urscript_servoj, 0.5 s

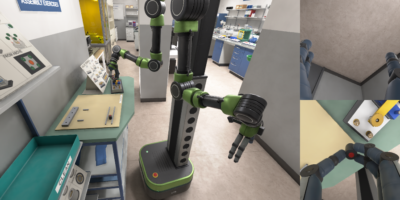R joints 37 -8 116 40 -97 110, 389 -366 155, 0 0 -100, -74 -67 0, 12, tips 0 -15 145, 12 14 146, -12 14 147. L joints 100 0 110 -44 -108 -94, -59 577 169, -4 6 -100, -95 -33 2, 126, tips 0 75 145, 12 -74 147, -12 -74 147. Torso joints 793. Base. Camera 447 871 649, -26 -82 -51, -96 29 2
servoj([0.6514, -0.1438, 2.0279, 0.6969, -1.6962, 1.9115]) # right
rq_move(231) # right
set_thumb([0.000, -0.015, 0.145]) # right
set_index([0.012, 0.014, 0.146]) # right
set_middle([-0.012, 0.014, 0.147]) # right
servoj([1.7437, -0.0055, 1.9223, -0.7633, -1.8788, -1.6436]) # left
rq_move(0) # left
set_thumb([0.000, 0.075, 0.145]) # left
set_index([0.012, -0.074, 0.147]) # left
set_middle([-0.012, -0.074, 0.147]) # left
set_torso([0.793])
set_base([0.000, 0.000, 0.0000])

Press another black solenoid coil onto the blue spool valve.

servoj([0.9544, -0.0157, 1.8408, 0.7201, -1.8436, 1.6446]) # right
rq_move(255) # right
set_thumb([0.000, -0.004, 0.141]) # right
set_index([0.012, 0.005, 0.143]) # right
set_middle([-0.012, 0.004, 0.143]) # right
set_base([0.000, 0.000, -0.0001])
